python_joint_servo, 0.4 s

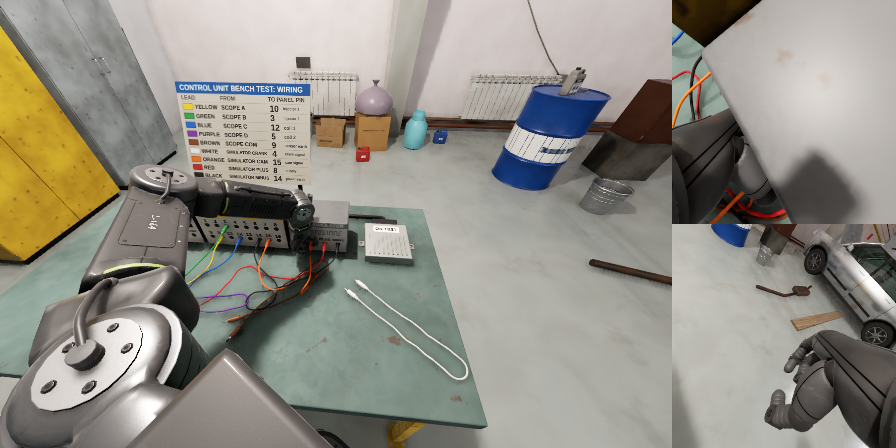R joints 91 110 -97 125 59 -59 55, 376 -489 188, 3 5 -100, 86 -50 0, 14, tips 14 21 90, 14 58 91, 6 37 62, -8 34 55, -18 33 50. L joints 87 66 -117 87 83 -59 151, 505 412 34, 41 -42 -81, 43 -70 57, 0, tips 12 -30 89, 15 -47 92, 5 -38 53, -9 -36 47, -18 -35 43. Torso joints 733. Base. Head 35 42. Camera 117 47 610, 61 43 -67, 57 -82 0
right.servo_j([1.586, 1.913, -1.684, 2.180, 1.028, -1.030, 0.968])
right.gripper.move(0.014)
right.move_thumb(0.014, 0.021, 0.090)
right.move_index(0.014, 0.058, 0.091)
right.move_middle(0.006, 0.037, 0.062)
right.move_ring(-0.008, 0.034, 0.055)
right.move_little(-0.018, 0.033, 0.050)
left.servo_j([1.521, 1.148, -2.034, 1.527, 1.447, -1.033, 2.643])
left.gripper.move(0.000)
left.move_thumb(0.012, -0.030, 0.089)
left.move_index(0.015, -0.047, 0.092)
left.move_middle(0.005, -0.038, 0.053)
left.move_ring(-0.009, -0.036, 0.047)
left.move_little(-0.018, -0.035, 0.043)
torso.move(0.733)
base.move(0.000, 0.000, 0.000)
head.move(0.611, 0.733)

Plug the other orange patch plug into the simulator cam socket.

right.servo_j([1.585, 1.912, -1.685, 2.179, 1.028, -1.030, 0.969])
left.servo_j([1.524, 1.161, -2.032, 1.548, 1.435, -1.034, 2.649])
left.move_thumb(0.012, -0.029, 0.090)
left.move_index(0.015, -0.049, 0.092)
left.move_middle(0.005, -0.037, 0.054)
left.move_little(-0.018, -0.034, 0.044)
head.move(0.609, 0.733)
